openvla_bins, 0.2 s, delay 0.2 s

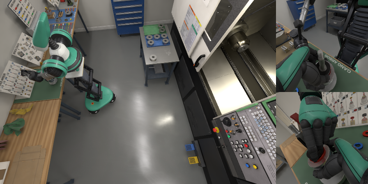R -1166 -171 1529, 43 90 -3, -89 42 -17, 70, tips 15 5 124, 21 90 126, 4 91 125, -13 91 122, -27 88 110. L -1167 -196 1488, 48 56 68, -41 82 -39, 29, tips 15 -15 124, 16 -74 125, 7 -45 62, -10 -43 56, -22 -42 51. Base. Camera 1361, -2 -43 -90

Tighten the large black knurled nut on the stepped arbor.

128 128 128 128 128 128 145 128 128 128 128 128 128 128 128 128 128 128 128 128 128 128 128 128 128 128 125 123 84 128 131 128 128 126 128 128 128 128 128 128 128 128 128 128 128 128 128
